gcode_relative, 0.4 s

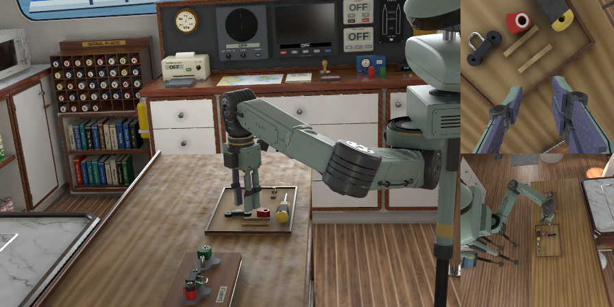R 643 12 92, 0 0 -100, -70 72 0, 37. Base. Camera 584 1419 685, 6 -95 -31, -100 -4 -7

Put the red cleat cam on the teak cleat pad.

G91 G1 X-16.2 Y-33.0 Z-2.3 A0.0 B0.0 C-37.7 S37.0
